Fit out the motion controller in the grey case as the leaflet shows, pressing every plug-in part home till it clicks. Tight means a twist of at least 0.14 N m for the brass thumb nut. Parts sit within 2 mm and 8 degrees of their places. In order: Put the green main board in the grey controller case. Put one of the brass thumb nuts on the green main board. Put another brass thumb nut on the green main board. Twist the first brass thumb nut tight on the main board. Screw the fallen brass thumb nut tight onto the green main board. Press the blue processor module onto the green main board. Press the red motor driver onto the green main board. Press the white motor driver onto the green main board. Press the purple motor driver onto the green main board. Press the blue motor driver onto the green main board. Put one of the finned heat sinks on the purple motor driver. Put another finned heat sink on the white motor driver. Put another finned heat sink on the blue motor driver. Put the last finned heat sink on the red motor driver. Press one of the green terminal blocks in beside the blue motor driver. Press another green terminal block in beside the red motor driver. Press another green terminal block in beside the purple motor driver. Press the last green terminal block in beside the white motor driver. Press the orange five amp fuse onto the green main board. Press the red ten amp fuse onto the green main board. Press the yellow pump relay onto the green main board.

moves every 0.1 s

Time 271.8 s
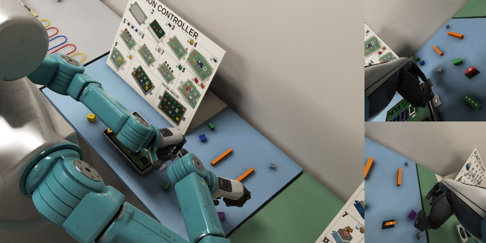C551 R533766390502600499600498506023t516521606i517573607m506543575e515706317 L496773434502600502427503431004t519468607i518442608m506456569e421721467

R493525494501500500500 L457495530500503500500t499494496m500500497e463500539
R496519496 L464500525500502500500
R498513498 L476501516500502501500m500500497
R500507499 L489503508
R501503500 L496504503m500499498
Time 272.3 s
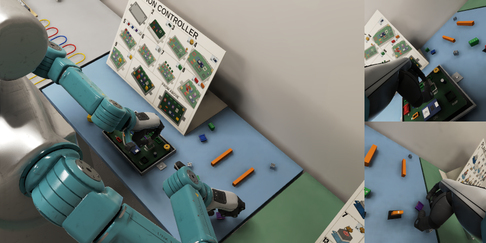C551 R530776388503600500600497506023t516521606i517573607m506543575e513709316 L480770445503600502424503435004t518468607i518442609m506456565e407721480

L499504500
R500500500
hold
L501500500
hold
hold
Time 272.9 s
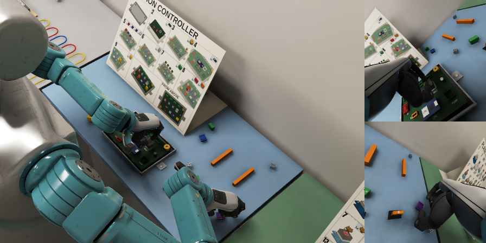C551 R530776388503600500600497506023t516521606i517573607m506543575e513709317 L479771446502600502424503435004t518468607i518442609m506455563e407721480

L500500500
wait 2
L500503500502502500500
L500506499505505500500
L500506499505504501500
L500504500502502501500
hold
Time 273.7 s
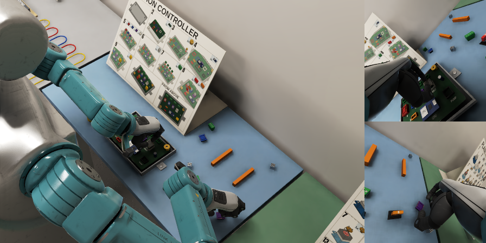C551 R530776388503600500600497506023t516521606i517573607m506543575e513709316 L479773446501600507421505439004t518468607i518442609m506455563e407721479

L499502501
L500502501
L500502501
L500502500
L500502500
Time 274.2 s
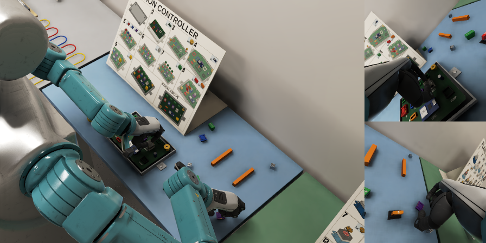C551 R530776388503600500600497506023t516521606i517573607m506543575e513709316 L479774446501600507421505439004t518468607i518442609m506455563e407722480

L500502500
hold
hold
L500500500
L500499501
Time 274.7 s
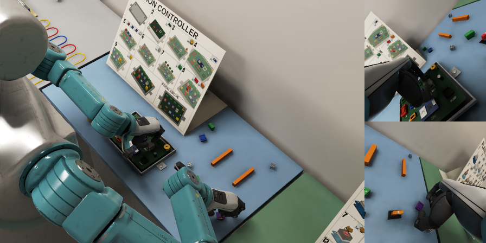C551 R530776388503600500600497506023t516521606i517573607m506543575e513709317 L479774446501600507421505439004t518467607i518442609m506455563e407722479

hold
L499500502
L498500500
L498500497
L500501496
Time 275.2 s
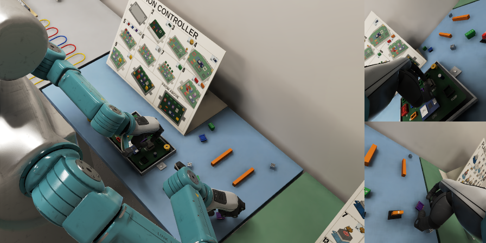C551 R530776388503600500600497506023t516521606i517573607m506543575e513709317 L479774446501600507421505439004t518467607i518442609m506455563e407722480

L503501497
L503501500
L502500503
L500500503
L498500502
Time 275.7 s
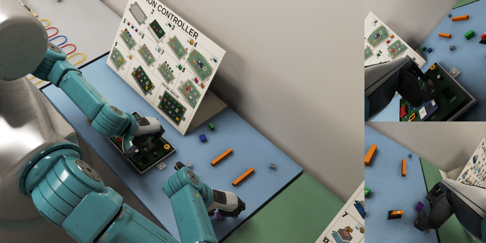C551 R530776388503600500600497506023t516521606i517573607m506543575e513709316 L480774446501600507421505439004t518467607i518442609m506455563e407722479

L499501501
L499502499
hold
hold
hold
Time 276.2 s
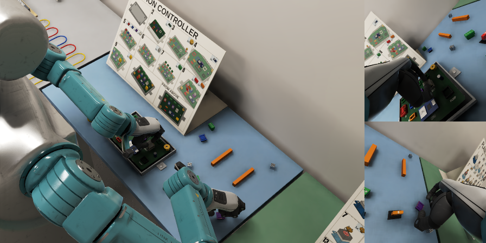C551 R530776388503600500600497506023t516521606i517573607m506543575e513709316 L479775446502600507421506439004t518467607i518441609m506455563e407722479

L500500500
L500499500500500499500
L500499501500500496500t498495497i502509495
L499500501500501493500e494499505
L500501501
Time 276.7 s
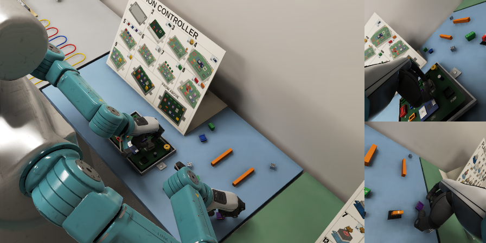C551 R530776388503600500600497506023t516521606i517573607m506543575e513709317 L479774446507600507421510439004t517467607i518442609m506455563e405722480

L500502501
L500503501
L500504501
hold
hold
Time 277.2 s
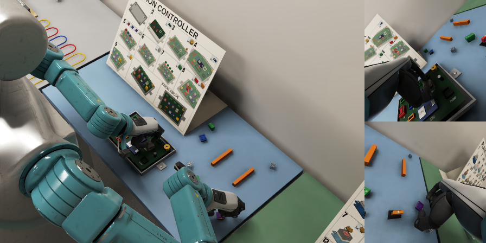C551 R530776388503600500600497506023t516521606i517573607m506543575e513709316 L480774446508599507421511440004t517467606i519441609m506455563e405722481

L500503502
L500501502
L500501503
L499502503
L498502502
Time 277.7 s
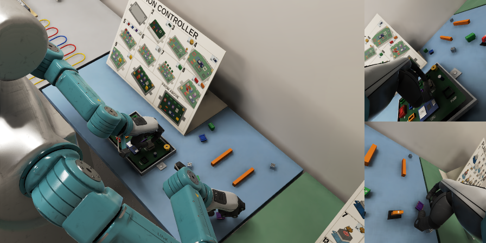C551 R530776388503600500600497506023t516521606i517573607m506543575e513709316 L479774446508599507421511440004t517467606i519441609m506455563e405722481

L498503499
L500503498
L501503498
L502503500
L502503502t501496497
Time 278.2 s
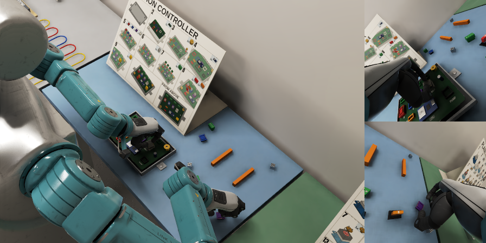C551 R530776388503600500600497506023t516521606i517573607m506543575e513709317 L480775446508599507421511440004t516467606i519441609m506455563e405722480

L500503503
L499503503
hold
L500504501
hold
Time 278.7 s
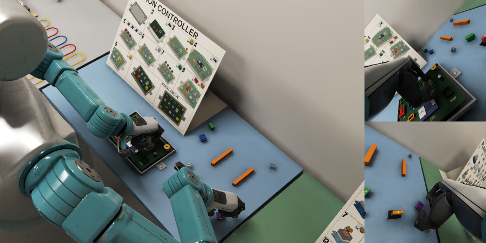C551 R530776388503600500600497506023t516521606i517573607m506543575e513709316 L480775446508599507421511440004t517467606i519441609m506455563e405722481

hold
L500501501
L500499501500499501500
L500499501499497502500
L501500501497495504500
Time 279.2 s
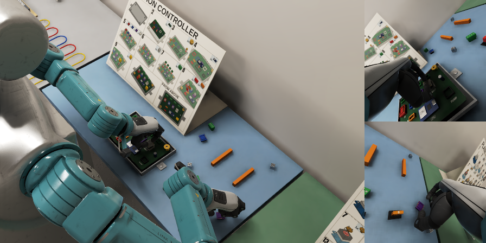C551 R530777388503600500600497506023t516521606i517573607m506543575e513709317 L479774446507600507422509438004t517467607i519441609m506455563e405722480

hold
L500502500
L500504500
L500504500
hold
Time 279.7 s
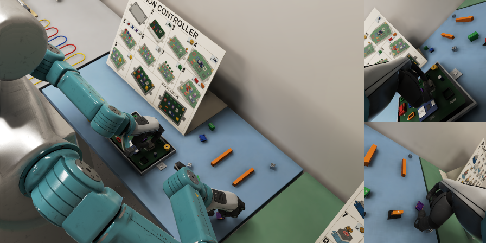C551 R530776388503600500600497506023t516521606i517573607m506543575e513709316 L480775446504600505424506436004t517467606i519441609m506455563e406722479

hold
hold
L500502502
L500501503
hold
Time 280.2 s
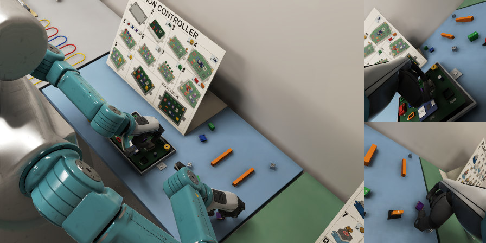C551 R530776388503600500600497506023t516521606i517573607m506543575e513709316 L479775446504600505424506436004t517467607i519442609m506455563e406722480

L499502503
L499502501
L498502500
L500503498
L501503498
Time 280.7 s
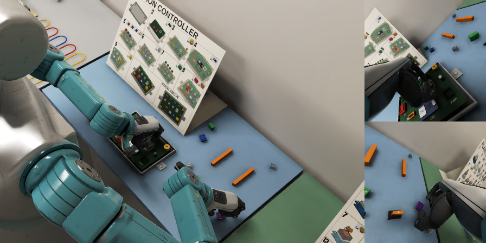C551 R530776388503600500600497506023t516521606i517573607m506543575e513709317 L479775446504600505424506436004t517467606i519441609m506455563e406723479

L502503500
L502502502
L500502504
L499502504
L499503503
